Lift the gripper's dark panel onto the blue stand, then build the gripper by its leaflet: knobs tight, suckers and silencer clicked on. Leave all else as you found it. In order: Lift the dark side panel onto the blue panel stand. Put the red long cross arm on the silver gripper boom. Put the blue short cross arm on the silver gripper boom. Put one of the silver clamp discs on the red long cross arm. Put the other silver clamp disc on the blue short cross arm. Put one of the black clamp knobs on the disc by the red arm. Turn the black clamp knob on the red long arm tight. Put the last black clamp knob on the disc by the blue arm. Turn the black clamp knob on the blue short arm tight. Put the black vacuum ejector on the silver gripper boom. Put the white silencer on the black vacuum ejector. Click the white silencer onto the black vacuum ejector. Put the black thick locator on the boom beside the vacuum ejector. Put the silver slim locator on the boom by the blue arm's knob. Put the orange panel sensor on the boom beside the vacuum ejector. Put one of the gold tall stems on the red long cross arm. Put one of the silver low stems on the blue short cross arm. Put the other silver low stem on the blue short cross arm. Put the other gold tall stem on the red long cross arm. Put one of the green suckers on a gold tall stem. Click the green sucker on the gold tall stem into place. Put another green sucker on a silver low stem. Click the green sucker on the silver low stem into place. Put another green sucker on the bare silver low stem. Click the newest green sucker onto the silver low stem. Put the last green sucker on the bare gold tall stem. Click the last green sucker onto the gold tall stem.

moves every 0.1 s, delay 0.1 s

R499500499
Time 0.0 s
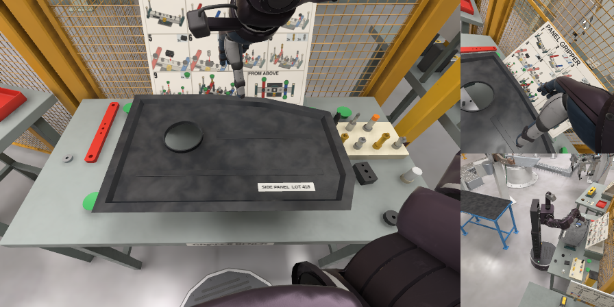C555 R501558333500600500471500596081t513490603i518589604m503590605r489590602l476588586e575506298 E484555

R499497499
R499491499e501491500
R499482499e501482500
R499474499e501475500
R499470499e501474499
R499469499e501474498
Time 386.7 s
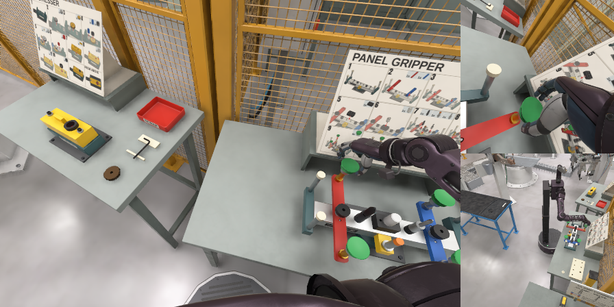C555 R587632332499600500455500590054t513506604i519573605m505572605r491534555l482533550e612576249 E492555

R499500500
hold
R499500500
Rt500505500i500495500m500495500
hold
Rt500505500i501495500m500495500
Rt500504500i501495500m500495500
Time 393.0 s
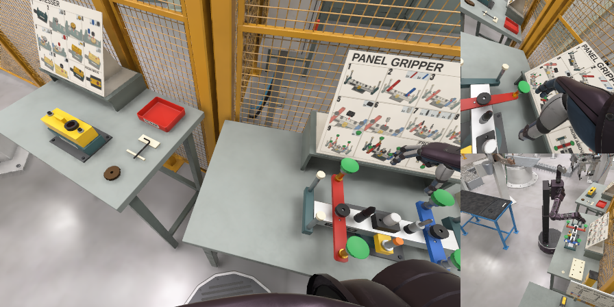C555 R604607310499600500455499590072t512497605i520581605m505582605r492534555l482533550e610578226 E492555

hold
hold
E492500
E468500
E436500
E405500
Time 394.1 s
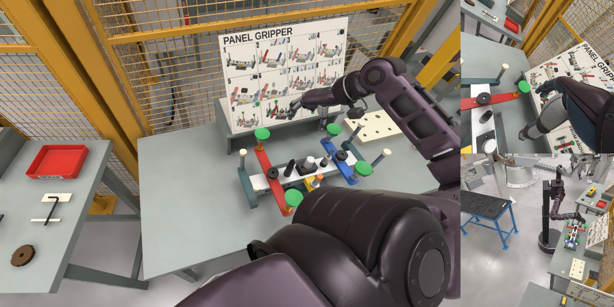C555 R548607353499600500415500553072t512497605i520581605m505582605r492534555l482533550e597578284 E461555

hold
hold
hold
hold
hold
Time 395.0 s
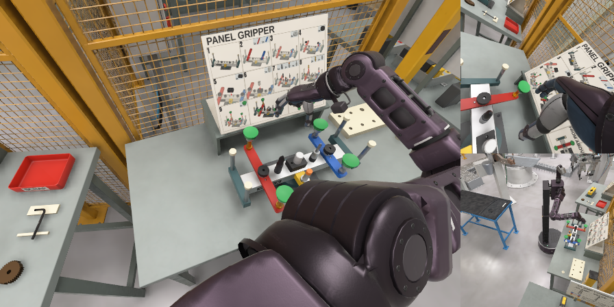C555 R543607354500600500413500550072t512497605i520581605m505582605r492534555l482533550e594578288 E458555

done
